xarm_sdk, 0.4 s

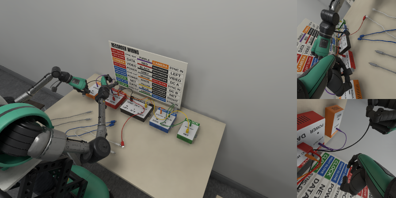R 645 -49 190, 98 -14 -17, 14 99 1, 15, tips 17 26 106, 17 69 108, 6 44 74, -10 40 66, -21 39 59. L 488 89 137, 31 10 -95, -31 95 0, 7, tips 17 -31 106, 18 -61 108, 7 -45 63, -10 -43 56, -22 -41 51. Base. Camera -28 -717 917, 61 36 -70, 50 -86 -1
right.set_servo_cartesian([644.6, -49.3, 190.3, 177.7, 80.0, 169.6])
right.set_gripper_position(134)
right.move_thumb(16.8, 26.0, 106.5)
right.move_index(17.2, 68.5, 107.8)
right.move_middle(6.4, 43.7, 73.8)
right.move_ring(-9.7, 40.5, 65.8)
right.move_little(-21.5, 39.1, 59.3)
left.set_servo_cartesian([488.0, 88.8, 137.3, 179.9, 18.8, -161.9])
left.set_gripper_position(61)
left.move_thumb(17.4, -31.2, 106.4)
left.move_index(17.9, -61.0, 108.4)
left.move_middle(6.6, -45.2, 62.9)
left.move_ring(-9.8, -43.0, 55.9)
left.move_little(-21.8, -41.4, 51.2)
base.move(0.0, 0.0, 0.0)

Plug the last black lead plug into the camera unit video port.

right.set_servo_cartesian([642.0, -47.5, 190.1, 177.8, 80.0, 169.7])
right.set_gripper_position(135)
right.move_thumb(16.9, 25.4, 107.1)
right.move_index(17.2, 68.2, 108.2)
right.move_middle(6.4, 43.8, 73.7)
right.move_ring(-9.8, 40.5, 65.9)
right.move_little(-21.0, 39.0, 59.3)
left.set_servo_cartesian([554.9, 123.4, 142.1, 179.5, 45.8, -171.5])
left.set_gripper_position(0)
left.move_thumb(17.9, -40.3, 102.3)
left.move_index(19.9, -50.1, 102.4)
left.move_middle(6.5, -45.3, 63.3)
left.move_ring(-9.8, -43.1, 55.5)
left.move_little(-21.5, -41.4, 51.3)
